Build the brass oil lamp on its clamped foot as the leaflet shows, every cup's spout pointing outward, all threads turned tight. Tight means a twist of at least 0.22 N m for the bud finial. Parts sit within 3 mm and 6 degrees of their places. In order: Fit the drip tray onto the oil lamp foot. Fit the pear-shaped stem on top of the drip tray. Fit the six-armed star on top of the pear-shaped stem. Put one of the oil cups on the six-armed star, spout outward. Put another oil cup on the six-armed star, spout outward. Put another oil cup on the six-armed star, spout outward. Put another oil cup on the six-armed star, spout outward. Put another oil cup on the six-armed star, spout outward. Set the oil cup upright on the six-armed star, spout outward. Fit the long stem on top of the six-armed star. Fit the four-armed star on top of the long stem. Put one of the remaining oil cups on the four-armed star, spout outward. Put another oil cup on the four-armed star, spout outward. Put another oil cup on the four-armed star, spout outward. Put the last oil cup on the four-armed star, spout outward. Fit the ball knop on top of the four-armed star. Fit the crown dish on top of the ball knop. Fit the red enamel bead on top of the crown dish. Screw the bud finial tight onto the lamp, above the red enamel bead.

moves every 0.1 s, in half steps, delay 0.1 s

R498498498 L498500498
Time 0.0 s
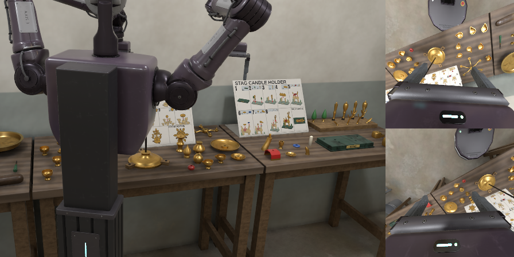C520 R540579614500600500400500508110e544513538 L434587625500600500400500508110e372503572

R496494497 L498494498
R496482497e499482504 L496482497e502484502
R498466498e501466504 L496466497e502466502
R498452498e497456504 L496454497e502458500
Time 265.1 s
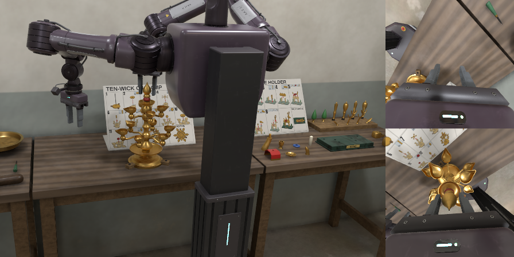C520 R463609648500600500600500491045e534505642 L394639628500600499419500558048e395544559

R504498501502390501500e497504500
R504498501500390500500e496502499
R504498498500392500500e496504499
R502498497500392500500e494502498
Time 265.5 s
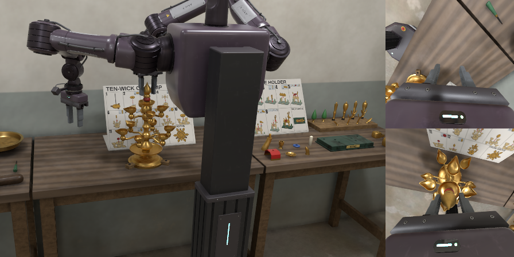C520 R463609648500600500573500568045e535505643 L394639628500600499419500558048e395544559

R503498500500390500500e494504501
R503498500502392501500e496502499
R503500500502392501500e496504499
R503498500500390500500e494504498
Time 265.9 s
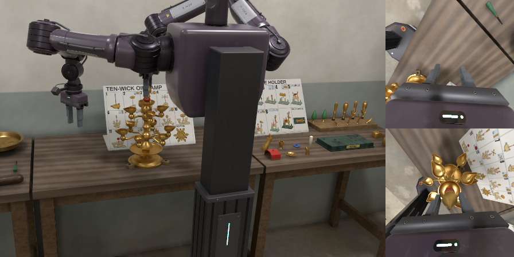C520 R463609648499600500499500600045e535505643 L394639628500600499419500558048e395544559

R503498500500390500500e494506498
R503498500502390501500e494506501
R504498498502392501500e494504501
R504500498501392498500e493506500
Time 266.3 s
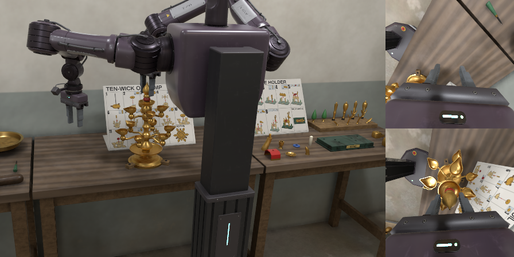C520 R463609648499600500425499566045e535505643 L394639628500600500419500558048e395544559

R503500500501398498486e493508500
R501498498500436500500
hold
hold
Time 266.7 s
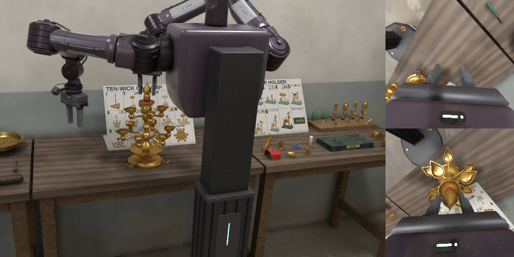C520 R462609648499600500401499513045e535505643 L394639628500600499419500558048e395544559

R504500498500500500500
hold
hold
R506498499500500500494
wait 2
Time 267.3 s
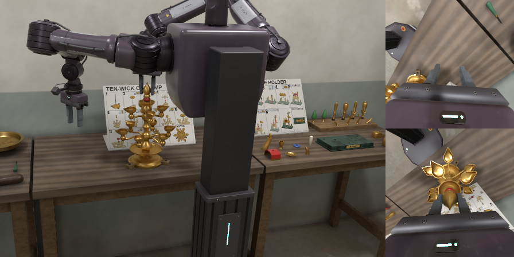C520 R462609648499600500401499512035e535505643 L394639628500600499419500558048e395544559

hold
R504500498500546500500
R506500499500594500500
R504500498499608502500
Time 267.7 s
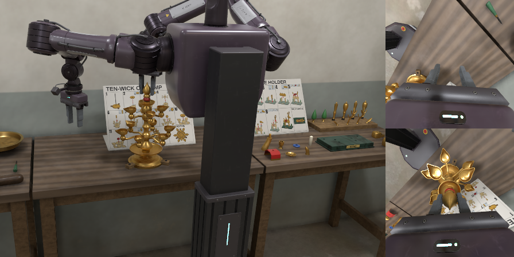C520 R462609648500600500407499536035e535506644 L394639628500600500419500558048e395544559

R504500498499608502500
R504498498499610502500
R504498498500610500500
R504498498498610499500
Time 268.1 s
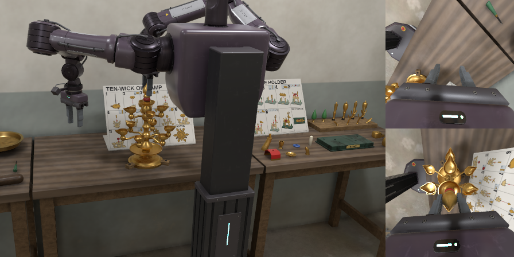C520 R463609648499600501464499593035e536513650 L394639628500600499419500558048e395544559

R504498498499610502500
R504498498499610502500e498524513
R504498498499608502500e496514505
R504500498499608502500e496504499
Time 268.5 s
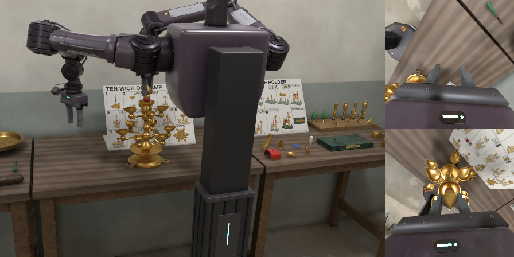C520 R463609648500600501545499589035e536519654 L394639628500600499419500558048e395544559

R503500500499610502500e497504500
R504500501499610502500e497504500
R504500501499608502500e497500498
R504498501499610502500e496504499
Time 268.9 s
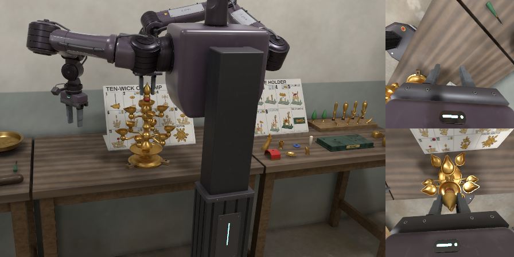C520 R462609648500600501597500526035e535519654 L394639628500600500419500558048e395544559

R504498501499610502500e497504500
R504498501499610502500e497502498
R504498501499608502500e495500496
R504498501500608500500e495500496
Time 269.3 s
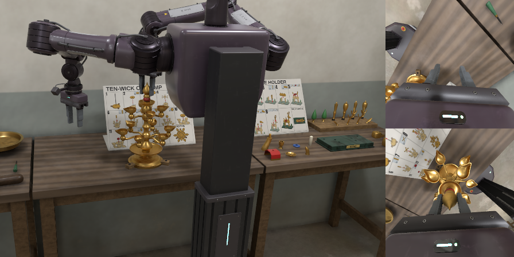C520 R462609648500600500584500446035e535519654 L394639628500600499419500558048e395544559

R504498501500610500500e495500496
R506498499500610500500e496506499
R506500499500608500500e492504497
R506500499500610500500e494498495
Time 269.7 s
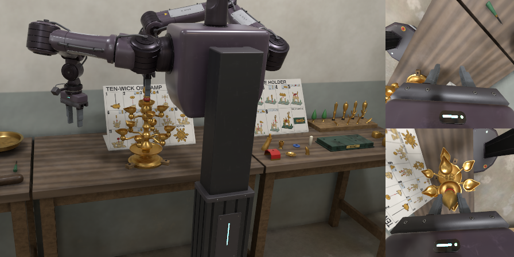C520 R462609648499600500516500401035e535520654 L394639628500600499419500558048e395544559

R506500499499610502500e496502499
R506500499499608502500
R506498499497602500510
R506498499497562500500
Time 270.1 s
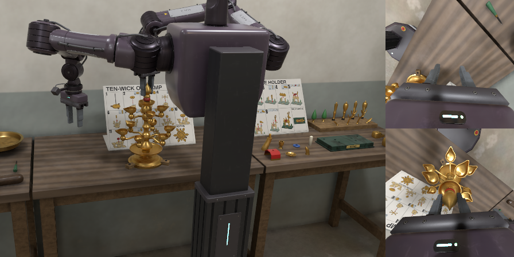C520 R462609648499600501438500422035e535521655 L394639628500600499419500558048e395544559

R506498499499522502500
hold
hold
hold
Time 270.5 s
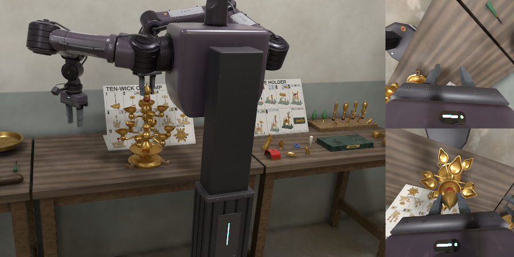C520 R462609648499600501424500435035e535523657 L394639628500600499419500558048e395544559

hold
R502500497500498500500
hold
hold
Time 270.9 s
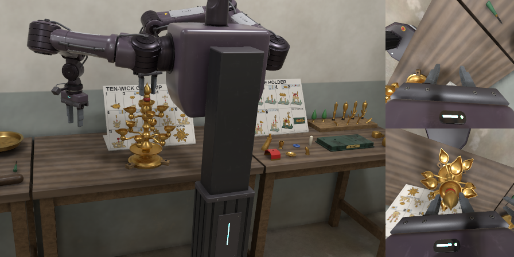C520 R463609648500600500424500434045e535523657 L394639628500600499419500558048e395544559

hold
hold
hold
R504498498500454500500e497484488
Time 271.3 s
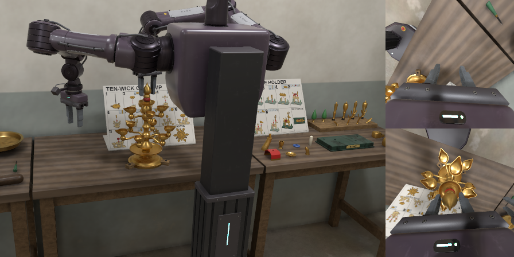C520 R462609648500600500425500434045e535523657 L394639628500600499419500558048e395544559

R504498498500408500500
R504498498500392500500
R502498497502390501500e495472479
R504498498502390501500
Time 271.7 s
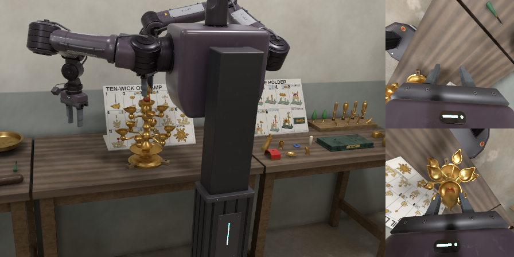C520 R462609648499600500481500402045e535519654 L394639628500600499419500558048e395544559

R504498498501392498500
R504500498501392498500e491472474
R503500500500392500500
R504498498500392500500
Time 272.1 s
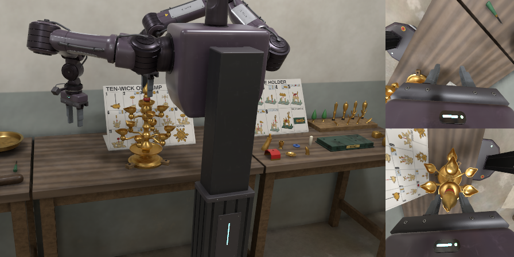C520 R462609648500600500560500420045e535512649 L394639628500600500419500558048e395544559

R504498498502392501500e495474469
R504498498502392501500
R504498498500392500500e493488483
R503498500500390500500e495500496
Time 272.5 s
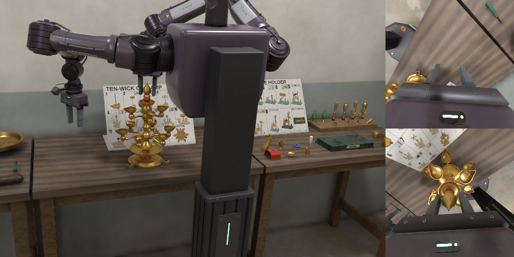C520 R463609648500600500600500490045e535506643 L394639628500600499419500558048e395544559

R503498500500392500500e496506502
R504498501500392500500e496506502
R503498500502392501500e495500496
R504500498502392501500e495502496
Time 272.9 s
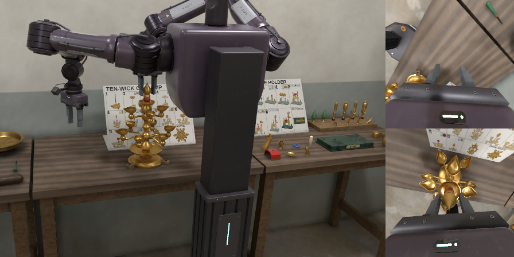C520 R463609648500600500574500567045e535506643 L394639628500600499419500558048e395544559

R504500498502390501500e496504499
R503498500500390500500e494504501
R503498500500392500500e494506501
R503500500500392500500e494506501
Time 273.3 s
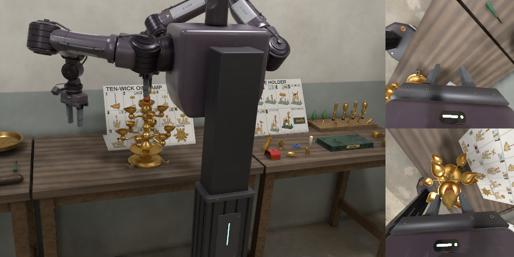C520 R463609648499600500500500600045e535505643 L394639628500600500419500558048e395544559

R503498500502390501500e494506501
R504498498502392501500e494502498
R504498498501392498500e494504498
R503498500501390498500e492504497
